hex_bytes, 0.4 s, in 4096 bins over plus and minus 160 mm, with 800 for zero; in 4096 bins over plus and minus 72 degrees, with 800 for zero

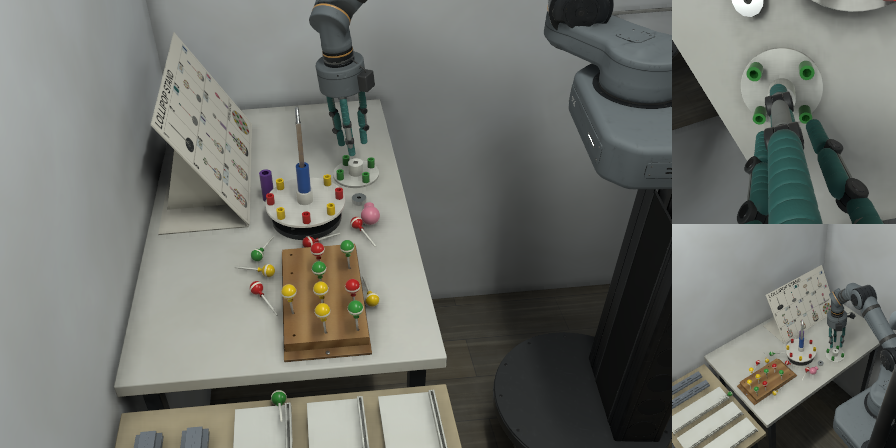R -1 818 1292, 10 99 0, -89 9 -45, 43. Base. Camera 906, -3 63 78, 100 4 0

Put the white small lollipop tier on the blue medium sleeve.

80A8059D6800800800AA3800800800
